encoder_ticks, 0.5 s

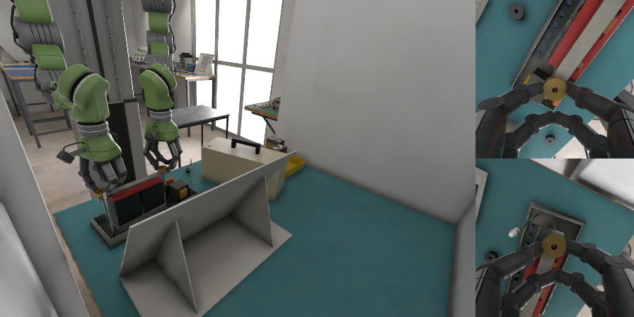R joints 2 -6 35 77 131 134 -76, 479 -208 137, 0 0 -100, -90 -43 0, 21, tips 18 -18 146, 18 18 146, -18 6 142, -18 -5 142. L joints -31 -4 53 47 139 120 -154, 465 -33 138, 0 0 -100, -81 -58 0, 21, tips 19 18 146, 18 -18 147, -18 -6 142, -18 5 142. Torso joints 834. Base. Camera 1054 -349 494, -59 67 -45, 72 69 7
2067,1978,2443,2925,3534,3571,1178,21,18,-18,146,18,18,146,-18,6,142,-18,-5,142,1695,2007,2655,2582,3632,3409,296,21,19,18,146,18,-18,147,-18,-6,142,-18,5,142,834,0,0,2048

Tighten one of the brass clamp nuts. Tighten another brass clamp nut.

2066,1989,2430,2929,3527,3574,1278,6,19,6,135,17,-16,129,-18,-14,131,-18,15,131,1699,2002,2666,2573,3639,3399,198,6,19,-7,134,19,17,128,-18,14,131,-18,-15,130,834,0,0,2048
